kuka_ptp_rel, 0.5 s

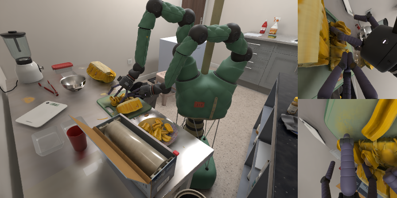R joints 76 -22 65 107 154 37 -89, 217 -589 851, 47 -58 -67, -40 53 -75, 89. L joints -69 66 32 83 159 55 90, 170 -507 851, 0 -96 -28, 0 -28 96, 2. Torso joints 199. Camera 1059 -299 1381, -85 -7 -53, -9 100 2

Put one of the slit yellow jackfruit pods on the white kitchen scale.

R: PTP_REL {A1 -0.53, A2 -4.75, A3 -4.04, A4 4.42, A5 -2.01, A6 -4.02, A7 2.99}
R: GRIP(82.9)
L: PTP_REL {A1 0.02, A2 0.41, A3 0.06, A4 -0.30, A5 0.02, A6 0.16, A7 -0.08}
L: GRIP(0.4)
